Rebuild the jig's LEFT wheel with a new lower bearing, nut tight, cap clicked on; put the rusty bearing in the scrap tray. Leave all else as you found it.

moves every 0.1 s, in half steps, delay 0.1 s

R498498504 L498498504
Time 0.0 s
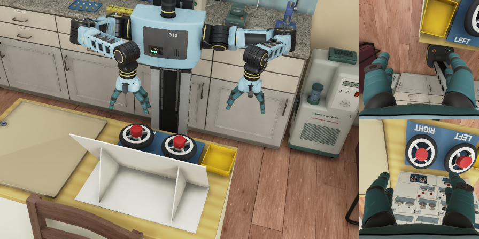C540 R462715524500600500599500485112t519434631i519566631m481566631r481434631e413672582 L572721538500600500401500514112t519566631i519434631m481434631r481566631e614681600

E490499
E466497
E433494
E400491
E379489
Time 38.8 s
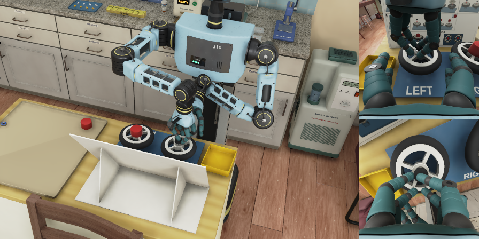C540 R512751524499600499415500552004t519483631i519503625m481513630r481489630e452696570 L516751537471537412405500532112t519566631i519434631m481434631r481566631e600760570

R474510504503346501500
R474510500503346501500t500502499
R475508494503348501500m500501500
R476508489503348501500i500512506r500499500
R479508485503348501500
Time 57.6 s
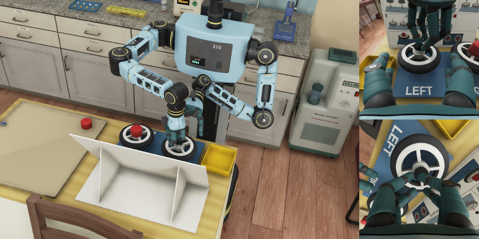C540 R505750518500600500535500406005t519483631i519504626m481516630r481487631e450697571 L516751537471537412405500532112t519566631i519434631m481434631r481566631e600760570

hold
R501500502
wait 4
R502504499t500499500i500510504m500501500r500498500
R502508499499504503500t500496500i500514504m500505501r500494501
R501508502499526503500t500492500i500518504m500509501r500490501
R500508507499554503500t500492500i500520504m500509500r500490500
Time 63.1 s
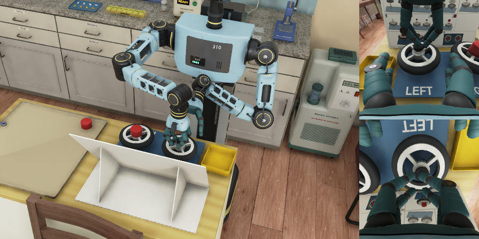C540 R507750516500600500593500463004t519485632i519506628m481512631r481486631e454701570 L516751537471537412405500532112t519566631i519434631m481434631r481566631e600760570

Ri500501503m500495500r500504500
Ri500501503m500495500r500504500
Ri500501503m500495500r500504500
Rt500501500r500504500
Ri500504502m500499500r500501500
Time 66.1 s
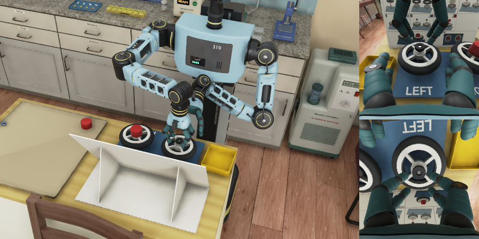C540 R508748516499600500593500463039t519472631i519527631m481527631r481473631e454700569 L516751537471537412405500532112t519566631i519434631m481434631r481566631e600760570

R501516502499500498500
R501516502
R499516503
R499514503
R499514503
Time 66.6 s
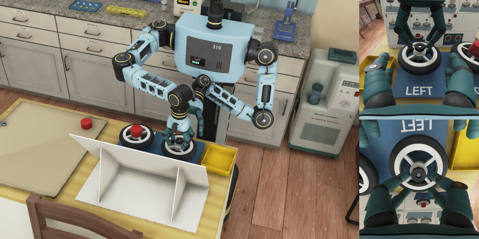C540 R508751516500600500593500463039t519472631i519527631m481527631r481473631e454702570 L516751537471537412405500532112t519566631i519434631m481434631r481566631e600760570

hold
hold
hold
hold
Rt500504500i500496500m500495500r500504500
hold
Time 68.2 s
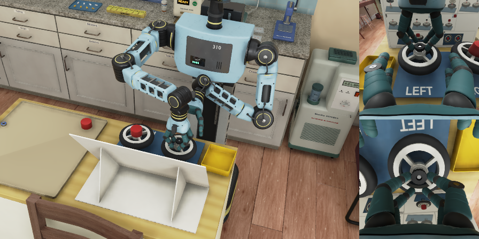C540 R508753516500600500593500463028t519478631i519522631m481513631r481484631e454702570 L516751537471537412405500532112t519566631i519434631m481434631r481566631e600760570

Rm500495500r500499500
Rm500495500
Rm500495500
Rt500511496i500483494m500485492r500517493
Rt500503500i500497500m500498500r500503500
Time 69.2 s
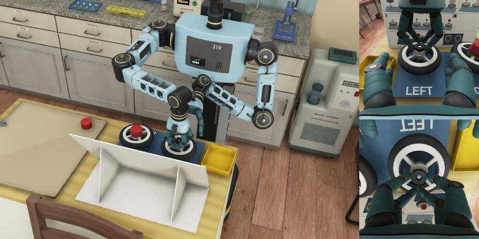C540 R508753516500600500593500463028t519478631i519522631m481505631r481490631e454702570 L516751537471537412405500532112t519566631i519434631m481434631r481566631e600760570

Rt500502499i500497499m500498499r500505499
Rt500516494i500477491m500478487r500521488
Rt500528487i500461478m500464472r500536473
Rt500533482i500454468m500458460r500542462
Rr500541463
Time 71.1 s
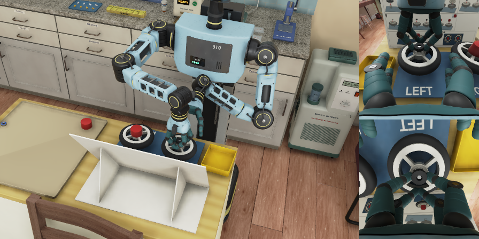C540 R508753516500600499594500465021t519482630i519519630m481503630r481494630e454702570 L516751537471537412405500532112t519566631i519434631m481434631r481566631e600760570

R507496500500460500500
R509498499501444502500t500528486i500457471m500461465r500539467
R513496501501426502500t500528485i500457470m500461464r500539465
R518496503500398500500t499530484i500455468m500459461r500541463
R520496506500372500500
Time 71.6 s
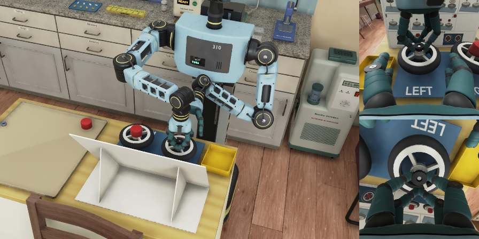C540 R510753516500600500600500499020t520482630i519519630m481503630r481494630e455702569 L516751537471537412405500532112t519566631i519434631m481434631r481566631e600760570

R522496509500354500500i500456468
R520496513500346500500t499528486i500458471m500461465r500539467
R519498519500344500500t500528485i500457470m500461464r500539466
R514498522498342501500t500530484i500456468m500459461r500541463
R509498525498342501500
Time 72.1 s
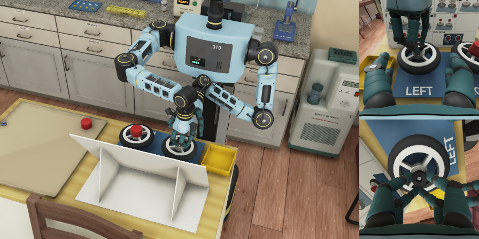C540 R514753517501600500555500583020t519482630i519519630m481503630r481494630e456701568 L516751537471537412405500532112t519566631i519434631m481434631r481566631e600760570

R504496526498342501500
R500496526500342500500
R494498525500342500500
R489498524500342500500
R485498521498342501500
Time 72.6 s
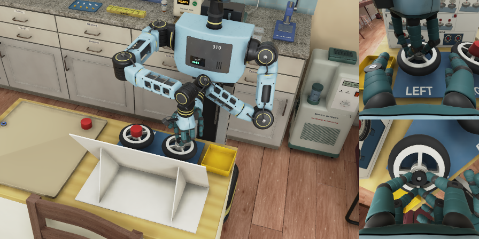C540 R514753522501600500453500588020t519482630i519519630m481503630r481494630e454700569 L516751537471537412405500532112t519566631i519434631m481434631r481566631e600760570

R482498516498342501500
R479496511498342501500
R478496507500342500500
R478496502500340500500
R477496498500340500500
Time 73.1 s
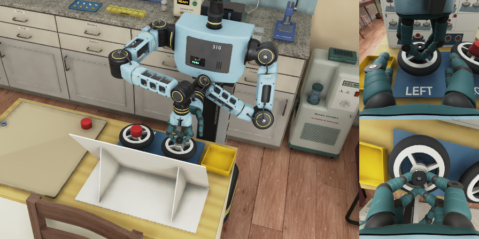C540 R510753524500600500400500500020t519482630i519519630m481503630r481494630e450699572 L516751537471537412405500532112t519566631i519434631m481434631r481566631e600760570

R479496492498342501500
R483498487498342501500
R487498482498342501500
R490496480500342500500
R494496480500344500500
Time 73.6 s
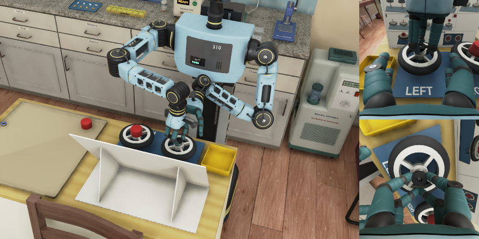C540 R506753522500600500454500411020t519482630i519519630m481503630r481494630e448698573 L516751537471537412405500532112t519566631i519434631m481434631r481566631e600760570

R498496482500364500500
R502496485500388500500
R502496492500428500500
R502496496500460500500
Rt500527486i500458470m500461465r500539466
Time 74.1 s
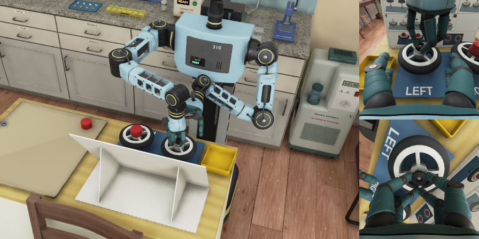C540 R505752518500600500531500405020t519482630i519519630m481503630r481494630e450698571 L516751537471537412405500532112t519566631i519434631m481434631r481566631e600760570

Rt500522490i500464478m500467474r500533475
Rt500516494i499471485m500473482r500526483
Rt500513496i499477489m500478486r500521487
Rt500507498i500488495m500488494r500511494
Rt500501500i500499500m500499500r500501500
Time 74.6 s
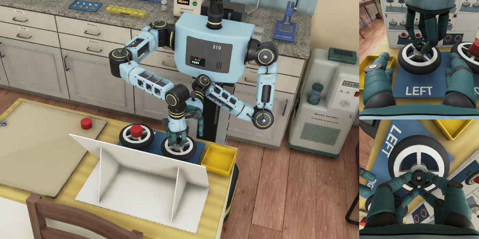C540 R506752518500600500535500406022t519481630i519519630m481503630r481493631e450698571 L516751537471537412405500532112t519566631i519434631m481434631r481566631e600760570

R500498504500514500500t500499499i500502500m500502500r500499500
R498498508500538500500t500497500i500503500m500504500r500497500
R499498513500572500500t500492500i500508500m500514500r500487500
R500500519500606500500t500490500i500509500m500519500r500484500
R502500522500632500500t500494500i500505500
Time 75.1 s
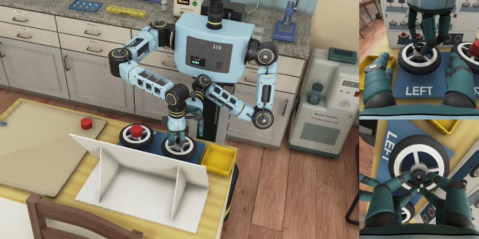C540 R505752519500600500512500401033t519475631i519525631m481511631r481485631e450698572 L516751537471537412405500532112t519566631i519434631m481434631r481566631e600760570

R506500525500644500500t500501500i500499500
R511498521500650500500m500505500
R516498521500652500500
R518498517500652500500e503498498
R520500513500652500500
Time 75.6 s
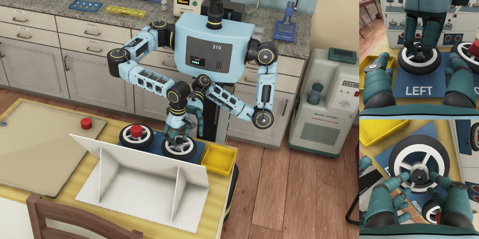C540 R507752523500600500424500435036t519474631i519526631m481525631r481475631e448699572 L516751537471537412405500532112t519566631i519434631m481434631r481566631e600760570

R524500508500652500500
R524500504500652500500
R525498498500652500500
R522498493500652500500
R520498490499652498500
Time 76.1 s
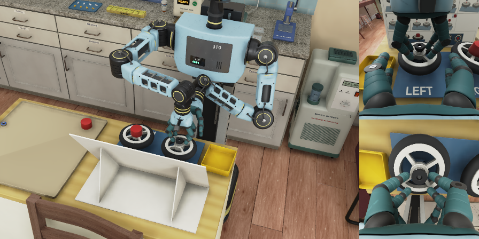C540 R511752524500600500406500533035t519474631i519526631m481525631r481475631e451699571 L516751537471537412405500532112t519566631i519434631m481434631r481566631e600760570

R518500487500652500500
R514500484500652500500
R510500482500652500500
R506498480500652500500
R501498478500650500500
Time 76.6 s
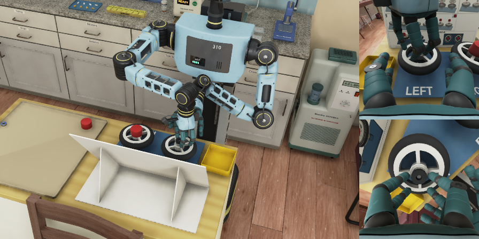C540 R514752521500600500481500598035t519474631i519526631m481525631r481475631e454700569 L516751537471537412405500532112t519566631i519434631m481434631r481566631e600760570

R496498479500650500500
R490498480500652500500
R488498484498652501500
R483500487500652500500
R480500491500652500500
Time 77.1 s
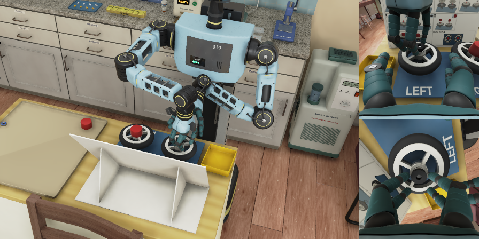C540 R513752517500600500575500567035t519474631i519526631m481525631r481475631e456700568 L516751537471537412405500532112t519566631i519434631m481434631r481566631e600760570

R478500495500652500500
R478500499500640500500
R482498502500620500500
R486498504500588500500
R493498504500552500500
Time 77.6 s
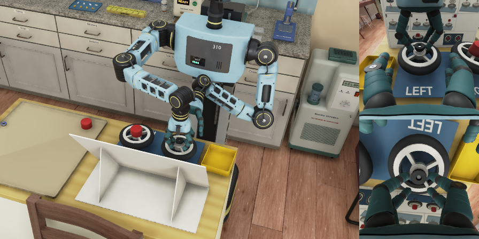C540 R509752516500600500598500478035t519474631i519526631m481525631r481475631e455701569 L516751537471537412405500532112t519566631i519434631m481434631r481566631e600760570

hold
hold
hold
hold
Rt500505501i500495501m500495500r500505500
Rt500510501i500490501
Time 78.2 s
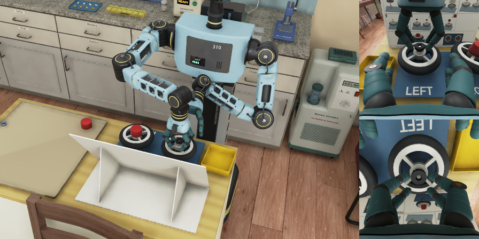C540 R508752516500600500593500463035t519474631i519526631m481525631r481475631e454702570 L516751537471537412405500532112t519566631i519434631m481434631r481566631e600760570

Ri500495500m500495500r500505500
R501498502500496500500t500503500i500494500m500495500r500506500
R504500500500474500500t500502499i500497499m500497500r500503500
R509500499500446500500t500514494i500478491m500482493r500518493
R516500499498410501500t500525488i500464481m500468483r500531483
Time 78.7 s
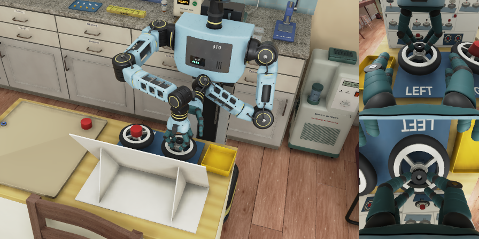C540 R508752516500600500595500469024t519480632i519521632m481518631r481482631e454702570 L516751537471537412405500532112t519566631i519434631m481434631r481566631e600760570

R520498502498382501500t499529485i500459475m500465478r500535478
R523498507498362501500t499527487i500461477m500478486r500522486
R522498509500352500500t500524489i500463479m500482488r500519488
R521498515500350500500i500464480m500483489r500517489
R518498517500348500500t500523490i500465481m500484490r500516490
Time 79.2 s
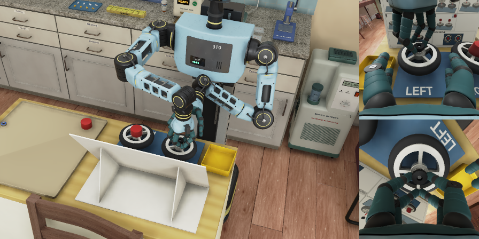C540 R512752516500600500587500550021t519482630i519520631m481505626r481495626e456701569 L516751537471537412405500532112t519566631i519434631m481434631r481566631e600760570

R514498522500348500500t500522490
R510498524500348500500i500466482m500485491r500516491
R506498525500348500500t500522491r500515491
R502498525498348501500
R496498524498348501500
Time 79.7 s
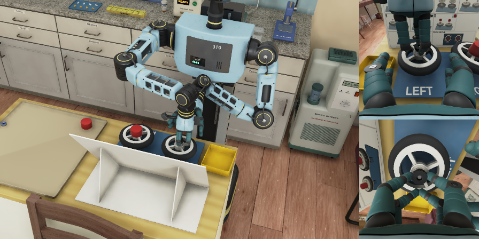C540 R514752520500600500501500600021t519482630i519520631m481505626r481495626e455700569 L516751537471537412405500532112t519566631i519434631m481434631r481566631e600760570

R492498524500348500500
R487498520500348500500t499521491i500467483m500486492r500514492
R483498518500348500500
R481498514500348500500t500520491i500468484m500487492r500513492
R478498509500348500500t500520492m500487493
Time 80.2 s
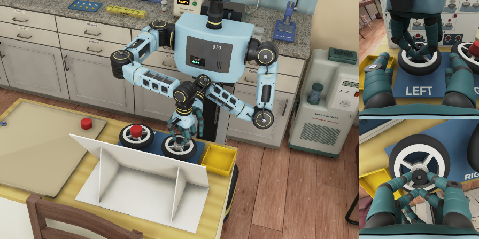C540 R512752524500600500414500551021t518482631i519520631m481505626r481495626e452699570 L516751537471537412405500532112t519566631i519434631m481434631r481566631e600760570

R479498504498348501500r500513493
R478498499498348501500
R478498495498348501500
R480498491500348500500
R483498487500348500500i500469485m500488493
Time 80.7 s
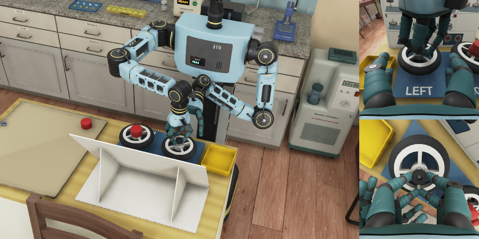C540 R508752524500600500412500452021t519482631i519520631m481505626r481494626e449698572 L516751537471537412405500532112t519566631i519434631m481434631r481566631e600760570

R488498484500348500500
R491498482498348501500
R496498479498352501500
R500498481498370501500
R502498485500394500500
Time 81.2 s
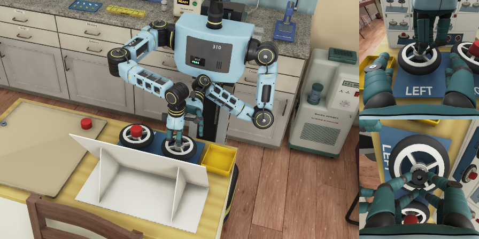C540 R505752520500600500496500400021t519482631i519520631m481505626r481494626e449698572 L516751537471537412405500532112t519566631i519434631m481434631r481566631e600760570

R502498492500430500500t500519492i499470485r500512493
R502498496500462500500
hold
Ri499469484
hold
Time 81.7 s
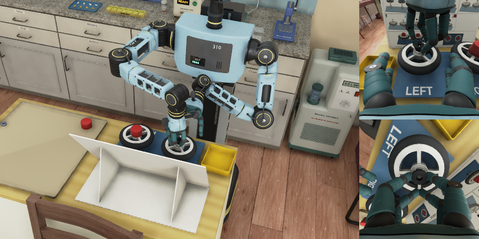C540 R505752518500600500534500406021t519482631i519520631m481505626r481494626e450698571 L516751537471537412405500532112t519566631i519434631m481434631r481566631e600760570

hold
Rt500510497i500483494m500493497r500507497
R499498503500504500500t500501500i500501500m500501500r500501500
R499498506500526500500t500498500i500502500m500502500r500498500
R499498510500554500500t500496500i500504500m500504500r500496500
R501498516500590500500t500493500i500506500m500511502r500489502
R501498521500620500500t500493500m500513503r500486503
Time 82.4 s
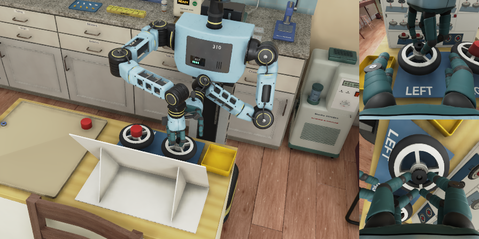C540 R505752519500600500519500402028t519478631i519523632m481509627r481491627e450698572 L516751537471537412405500532112t519566631i519434631m481434631r481566631e600760570

R505498523500638500500t500497499i500502499m500513503r500487503
R509500522500648500500t500500499m500509503r500490503
R514500522500650500500t500501500m500506502
R516500518500652500500i500499500m500504501
R520498516500652500500r500498500
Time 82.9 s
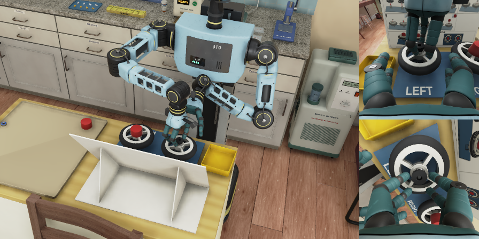C540 R507752523500600500431500428035t519474631i519526631m481523631r481476631e448698573 L516751537471537412405500532112t519566631i519434631m481434631r481566631e600760570

R522498512500652500500
R523498507502652499500r500499500e515500490
R524500501499652498500e517498489
R523500495499652498500
R521500492500652500500
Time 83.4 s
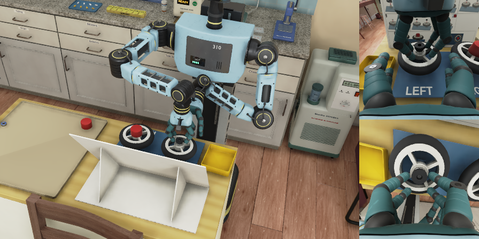C540 R511752524500600500403500523035t519474631i519525631m481525631r481475631e450699571 L516751537471537412405500532112t519566631i519434631m481434631r481566631e600760570

R519498488500652500500
R516498485500652500500
R513498483500652500500
R509500480500652500500
R503500479500652500500
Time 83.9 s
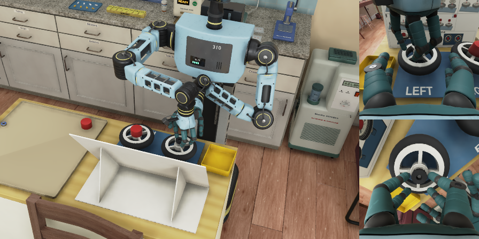C540 R514752521500600500470500596035t519474631i519525631m481525631r481475631e454699569 L516751537471537412405500532112t519566631i519434631m481434631r481566631e600760570

R499500479500652500500
R493498481500650500500
R488498481500650500500
R483498485500652500500
R481498488500652500500
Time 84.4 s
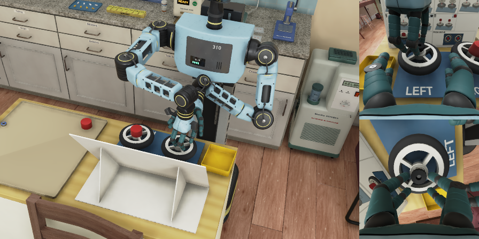C540 R513752517500600500567500574035t519474631i519525631m481525631r481475631e456700568 L516751537471537412405500532112t519566631i519434631m481434631r481566631e600760570

R480500494498652501500
R479500497498648501500
R479500501500630500500
R483498503500606500500
R490498504500570500500
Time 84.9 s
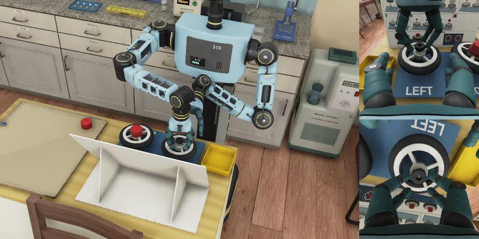C540 R509752515500600500599500485035t519474631i519525631m481525631r481475631e455701569 L516751537471537412405500532112t519566631i519434631m481434631r481566631e600760570

hold
hold
hold
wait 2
Rt500510500i500495500m500495500r500505500
hold
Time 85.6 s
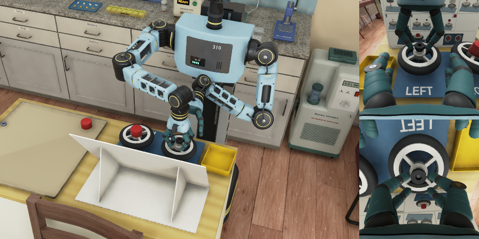C540 R508752516500600500593500463035t519474631i519525631m481525631r481475631e454701569 L516751537471537412405500532112t519566631i519434631m481434631r481566631e600760570

Rt500505500i500495500m500495500r500505500
R501500502500496500500t500498500i500500501m500495500r500505500
R504500502500474500500i500500499m500495500r500505500
R510500501500446500500t500508497i500491497m500492497r500508497
R514498500500410500500t500521492i500471487m500475488r500526488
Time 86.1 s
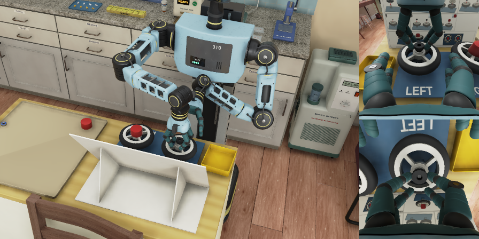C540 R508752516500600500594500466027t519479631i519522632m481518631r481482631e454701569 L516751537471537412405500532112t519566631i519434631m481434631r481566631e600760570

R520498502500382500500t500531484i500457474m500462474r500538474
R522498505500362500500t500532482i500454468m500464473r500536473
R522498509500352500500t500531483i500455470m500472479r500528479
R521498515500350500500t500529484i500457472m500474481r500526481
R519498519500348500500t500528485i500458473m500475482r500525482
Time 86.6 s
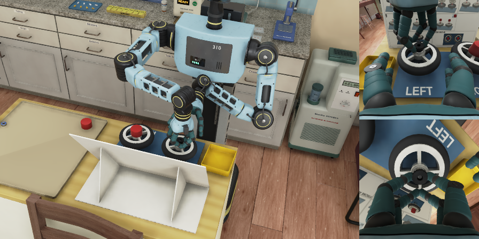C540 R511752516500600500591500541021t519483630i519520631m481505625r481495626e456700568 L516751537471537412405500532112t519566631i519434631m481434631r481566631e600760570

R514498522500348500500t500528486i500459474m500475483r500525483
R510498524500348500500t500527486i500459475m500476483r500524483
R506498525500348500500
R502498525500348500500
R494498525500348500500t500526487i500460476m500477484r500523484
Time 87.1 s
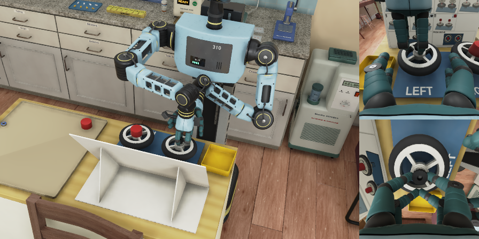C540 R514752520500600500511500599021t519483630i519520631m481505626r481495626e456699569 L516751537471537412405500532112t519566631i519434631m481434631r481566631e600760570

R491498522500348500500
R487498520500348500500
R483498518500348500500m500477485
R481498514500348500500
R478498509500350500500
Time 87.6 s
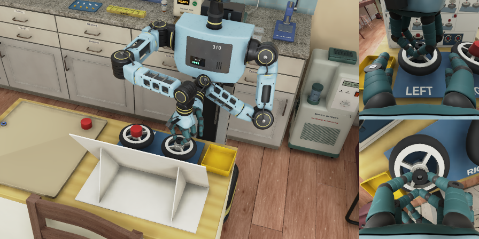C540 R512752523500600500420500560021t519483630i519520631m481505626r481495626e452699570 L516751537471537412405500532112t519566631i519434631m481434631r481566631e600760570

R477498505500350500500r500523485
R478498499500348500500
R478498495500348500500
R480498491500348500500t499526488i501461477m500478485r500522485
R484496486500348500500
